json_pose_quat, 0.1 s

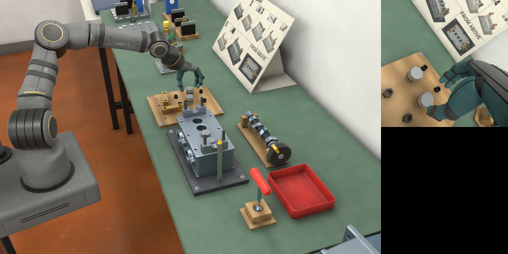R 588 147 72, 0 -1 -100, 100 0 0, 44, tips 12 11 104, 20 68 105, 5 68 105. Base. Camera 54 -956 784, 35 73 -59, 89 -46 -4
{"arm": {"position": [0.588, 0.147, 0.072], "rotation": [0.001, 0.705, 0.709, -0.003], "gripper": 0.044, "thumb": [0.012, 0.011, 0.104], "index": [0.020, 0.068, 0.105], "middle": [0.005, 0.068, 0.105]}, "base": [0.000, 0.000, 0.000]}

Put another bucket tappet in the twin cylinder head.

{"arm": {"position": [0.587, 0.147, 0.062], "rotation": [0.001, 0.705, 0.709, -0.002], "gripper": 0.043, "thumb": [0.012, 0.013, 0.104], "index": [0.020, 0.067, 0.105], "middle": [0.005, 0.067, 0.105]}}
